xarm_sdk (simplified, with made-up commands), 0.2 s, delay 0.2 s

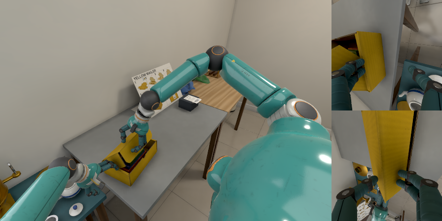R 539 20 169, 32 26 -91, -90 -21 -37, 41, tips 0 -28 145, 12 32 146, -12 28 146. L 548 151 63, 9 -52 -85, -4 85 -52, 96, tips 0 57 146, 12 -56 146, -12 -56 147. Base. Camera 91 332 679, 53 -65 -54, -77 -64 2
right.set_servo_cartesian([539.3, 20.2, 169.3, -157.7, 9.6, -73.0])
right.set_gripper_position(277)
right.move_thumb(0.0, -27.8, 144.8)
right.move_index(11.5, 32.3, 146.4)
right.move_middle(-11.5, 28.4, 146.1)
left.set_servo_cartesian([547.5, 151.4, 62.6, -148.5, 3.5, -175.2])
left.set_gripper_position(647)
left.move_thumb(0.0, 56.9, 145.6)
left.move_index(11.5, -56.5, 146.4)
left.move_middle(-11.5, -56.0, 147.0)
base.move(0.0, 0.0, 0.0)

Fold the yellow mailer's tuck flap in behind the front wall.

right.set_servo_cartesian([530.1, 19.3, 147.0, -141.4, 8.5, -69.4])
right.set_gripper_position(220)
right.move_thumb(0.0, -23.5, 144.2)
right.move_index(11.5, 27.8, 145.6)
right.move_middle(-11.5, 25.2, 145.5)
left.set_servo_cartesian([542.6, 153.9, 48.8, -151.2, 2.9, -176.3])
left.set_gripper_position(544)
left.move_thumb(0.0, 56.6, 145.5)
left.move_index(11.5, -28.7, 146.4)
left.move_middle(-11.5, -54.0, 147.0)
base.move(0.1, 0.0, 0.0)
